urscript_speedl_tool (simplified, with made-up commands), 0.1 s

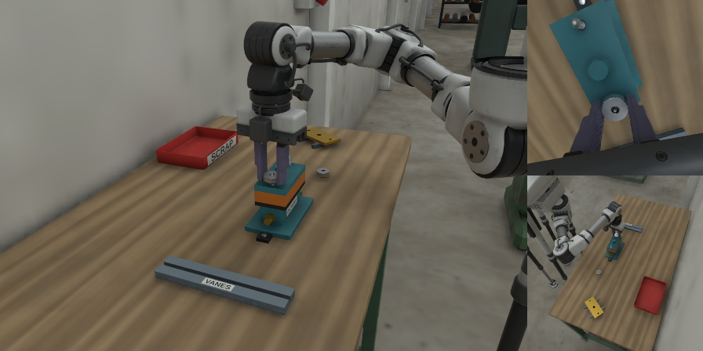R 8 324 676, 0 100 0, 86 0 -51, 28. Base. Camera 1316, -1 43 90, 100 2 0

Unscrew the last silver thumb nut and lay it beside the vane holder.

speedl(in_tool([0.000, 0.000, 0.000, 0.02, 0.00, -2.06]), a=5)
rq_move(255)
set_base([0.000, 0.000, 0.00])
